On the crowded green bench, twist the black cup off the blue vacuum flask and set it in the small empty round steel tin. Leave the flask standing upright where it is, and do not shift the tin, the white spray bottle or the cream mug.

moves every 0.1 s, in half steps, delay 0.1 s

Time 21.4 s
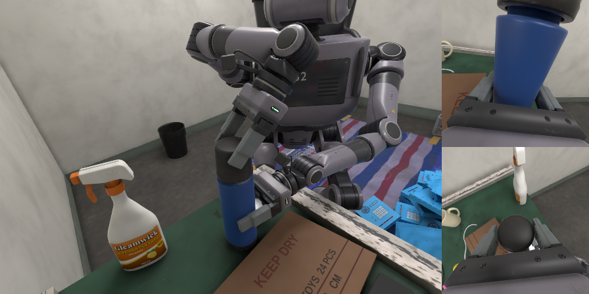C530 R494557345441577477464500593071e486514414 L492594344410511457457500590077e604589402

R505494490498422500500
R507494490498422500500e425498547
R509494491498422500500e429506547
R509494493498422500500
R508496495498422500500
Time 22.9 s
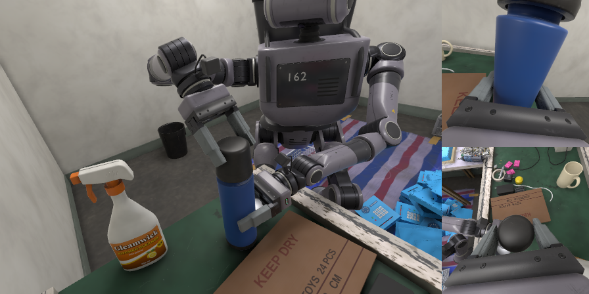C530 R500557344545577455430500428071e450531434 L492594344410512457457499590077e604589402

hold
hold
R500498498500500498500
hold
R500504500502502500500
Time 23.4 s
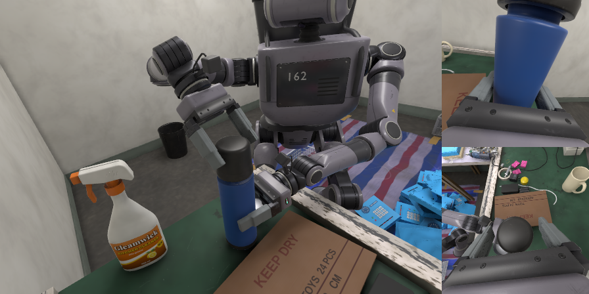C530 R500556344548577458435499424094e450531433 L492594344410511457457500590077e605589402

R500502500500512500500
R498500498500528500500
R494500496500548500500
R492500495500566500500
R492498495500574500500
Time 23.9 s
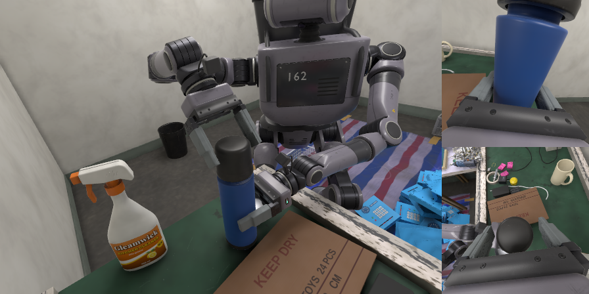C530 R500556343536577447418500443094e449529435 L492594344410511457457500590077e605588402

R492498495498576500500
R492500497498576500500e529454490
R492500499500578498500e539452481
R492498501500578498500e550456471
R492498501500578500500e557462464
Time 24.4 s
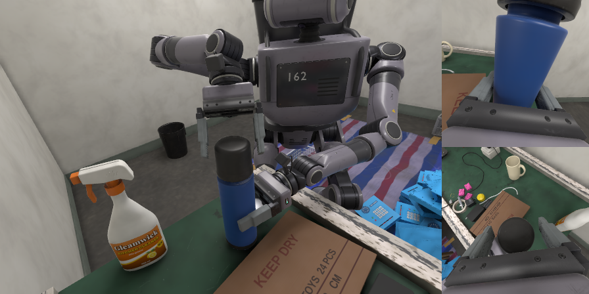C530 R498556343495577436400500508094e454518434 L492594344410511457457500590077e605589402

R492498503500578500500e565468458
R494500504498576500500e569474457
R494500506498576500500
R493500508500576500500
R495502508500576498500
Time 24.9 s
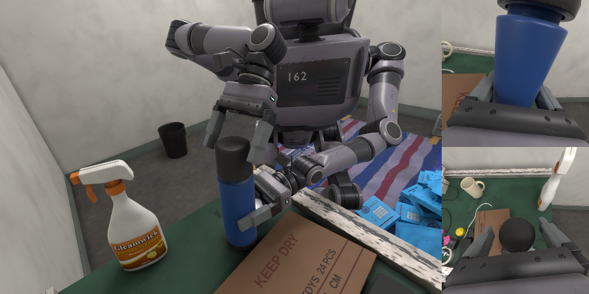C530 R495556343455577454429500570094e471511424 L492594344410511457457500590077e605589402

R495502508500572500500
R497500508500558500500
R500500506500540500460
R500500502500520500460
R500502500500506500460
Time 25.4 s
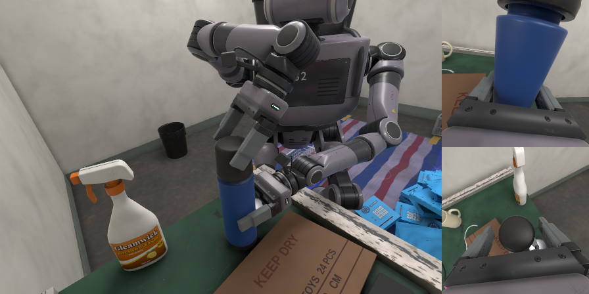C530 R495556345438577483472500596094e487513414 L492594344410511457457500590077e605589402

hold
hold
R500498498500498500460
R500498500500500500490
R500498500498500500490
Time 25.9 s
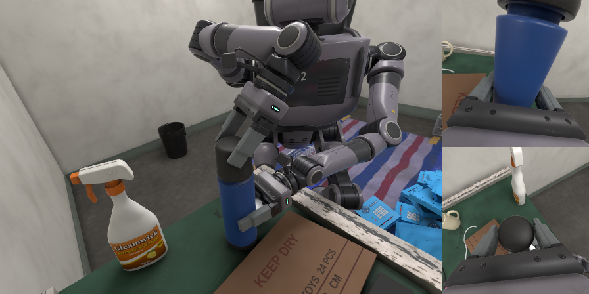C530 R494557345438577483473499596072e488513414 L492594344410511457457500590077e605589402

R500498500498500500490
hold
hold
hold
hold
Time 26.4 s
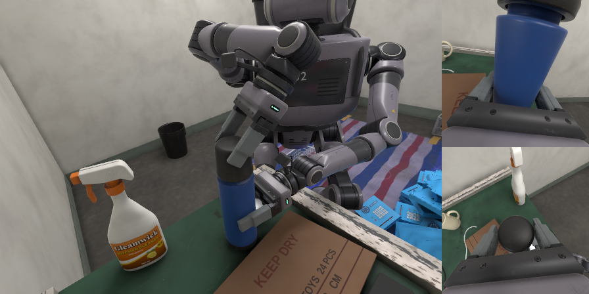C530 R494557345438577483473500596072e488513414 L492594344410511457457500590077e605589402

hold
L500500502500500502517
hold
hold
hold
hold
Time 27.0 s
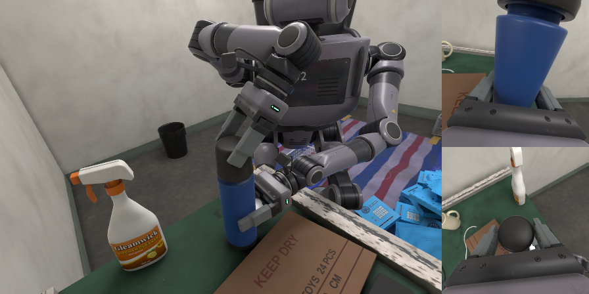C530 R494557345438577483473500596072e488513414 L492594344410511457457500590077e605589402

hold
R500496500 L510496505
R500490500 L527494512
R492482499 L551488522
R480476503 L572482533
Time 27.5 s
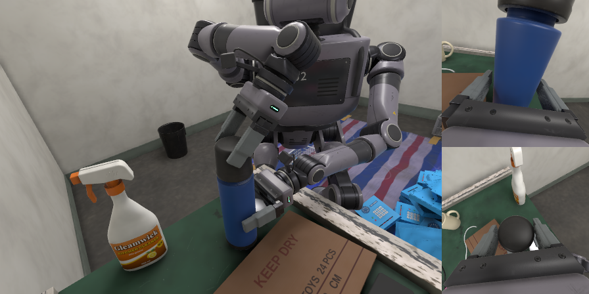C530 R494556345439577483473500596072e488513414 L494594346410510457457499590094e607592403

R462476505 L582480532505500490500e576538509
R449480507 L581480518512498475500e565504486
R437486506 L577474493519496463500
R435492508 L572468467521496461500
R435498508 L570464445521496463500
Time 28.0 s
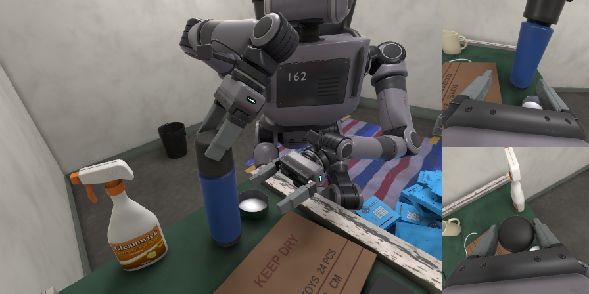C530 R484552346439577482473501596072e481511418 L514589350414527457455500589094e623597402

R439500508 L563462436516498469500
R451504507 L559460432514498473500
R466510504e481502511 L555460430514498477500
R482512503e490502505 L551460431511498479500
R494510502e496502502 L544466437509498483500
